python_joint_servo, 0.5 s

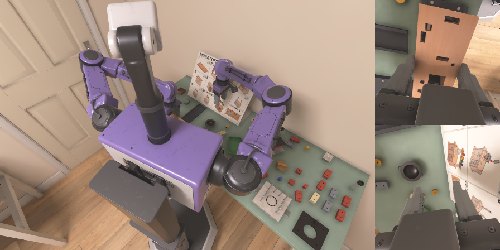R joints 102 11 71 71 -46 -93 11, 560 -15 139, 0 0 -100, 96 -28 0, 51. L joints 120 54 49 136 -67 -79 -9, 352 179 99, 0 0 -100, -96 27 0, 73. Torso joints 800. Base. Camera -178 -234 865, 54 32 -78, 46 -89 -5
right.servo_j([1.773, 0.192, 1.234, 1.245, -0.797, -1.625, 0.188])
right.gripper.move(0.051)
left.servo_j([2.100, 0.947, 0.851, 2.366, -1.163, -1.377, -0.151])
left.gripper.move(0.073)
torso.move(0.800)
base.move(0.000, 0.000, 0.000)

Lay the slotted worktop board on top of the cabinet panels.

right.servo_j([1.771, 0.190, 1.234, 1.241, -0.797, -1.626, 0.186])
left.servo_j([2.075, 0.925, 0.838, 2.358, -1.208, -1.352, -0.137])
left.gripper.move(0.063)
